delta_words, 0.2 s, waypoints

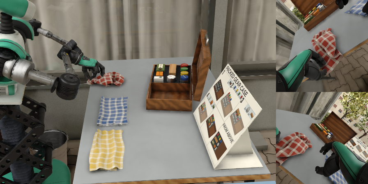R -256 777 1708, 26 96 6, 94 -27 20, 50, tips 15 14 124, 24 79 125, 7 79 125, -10 40 66, -21 39 60. L -321 866 1889, -4 100 -1, -100 -4 -6, 14, tips 15 -32 124, 24 -62 126, 6 -61 125, -10 -41 66, -21 -39 60. Base. Camera 1702, -1 46 89, 100 3 0

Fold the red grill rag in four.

R right 0 open 1t500500500i500500500m500500500r500500499l500500500 L up 2 tipaway 0 open 6t500504500i501496499m500495499r500500500l500500500 B500500500
